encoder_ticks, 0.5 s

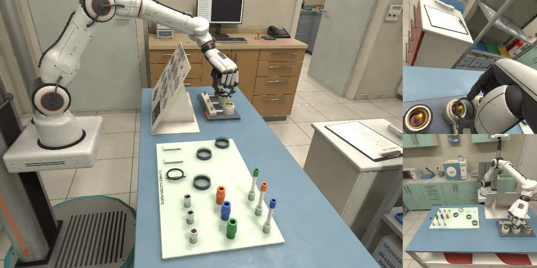R joints -23 29 80 -58 69 60, 737 163 85, -1 -2 -100, 78 -63 0, 28, tips 22 33 176, 22 101 178, 9 63 94, -14 59 84, -30 58 76. Torso joints 450. Base. Camera 440 -939 541, 15 84 -52, 99 -16 4
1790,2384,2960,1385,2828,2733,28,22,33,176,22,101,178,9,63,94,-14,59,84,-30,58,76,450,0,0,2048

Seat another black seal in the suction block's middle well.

1786,2406,2946,1383,2824,2744,12,21,37,176,22,96,178,9,63,95,-14,60,84,-30,58,76,450,0,0,2048
